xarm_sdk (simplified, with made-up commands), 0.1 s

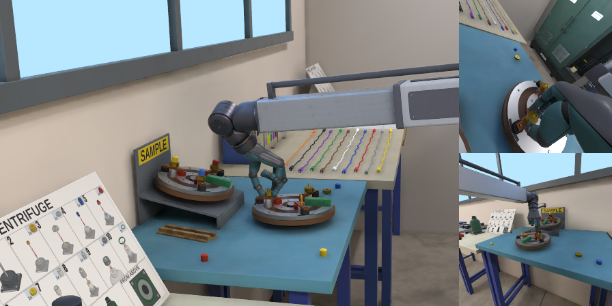R 729 -186 923, 1 0 -100, -86 -50 -1, 16, tips 14 32 121, 24 64 123, 6 62 123, -8 29 64, -17 31 57. Base. Camera 369 1379 1369, 28 -94 -21, -96 -27 -4
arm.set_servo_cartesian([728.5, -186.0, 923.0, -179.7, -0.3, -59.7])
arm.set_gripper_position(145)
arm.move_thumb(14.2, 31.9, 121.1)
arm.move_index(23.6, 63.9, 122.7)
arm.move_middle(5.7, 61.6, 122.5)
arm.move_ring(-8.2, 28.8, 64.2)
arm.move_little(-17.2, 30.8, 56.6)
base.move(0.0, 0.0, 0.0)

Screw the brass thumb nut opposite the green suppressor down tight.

arm.set_servo_cartesian([729.7, -187.8, 923.7, -179.8, 0.1, -63.5])
arm.set_gripper_position(8)
arm.move_thumb(18.4, 47.8, 115.2)
arm.move_index(22.8, 55.6, 120.8)
arm.move_middle(6.2, 55.8, 119.3)
arm.move_ring(-8.7, 29.2, 62.6)
arm.move_little(-16.5, 30.8, 57.6)
base.move(0.2, 0.0, 0.0)
